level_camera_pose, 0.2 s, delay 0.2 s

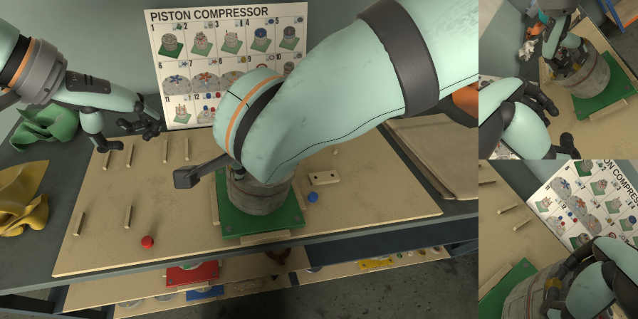R -6 298 225, -1 100 0, -19 0 98, 3, tips 14 27 90, 15 49 92, 6 37 56. L -149 236 217, 0 100 0, -89 0 -45, 15, tips 14 -20 91, 14 -58 91, 5 -37 62. Base. Head -1 37. Camera 459, 0 78 63, 100 -1 0
R498575306499600500481500598003t500500500i500500500m500500500 L463559304500600500411500455015t500500500i500500500m500500500 B500500500 E500500

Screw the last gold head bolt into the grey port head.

R498575306500600500427500568008t500496500i500504500m500500501
